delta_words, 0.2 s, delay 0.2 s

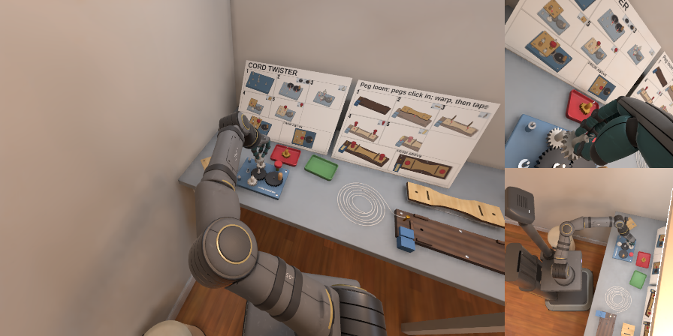R 26 515 497, 0 100 0, 75 0 66, 5, tips 12 30 105, 21 47 106, 5 48 105. Base. Head 7 50. Camera 617, 0 76 65, 100 0 0

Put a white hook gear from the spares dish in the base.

R left 41 down 28 near 4 tipaway 0 close 5t502511497i498494498m500497498 B500500500
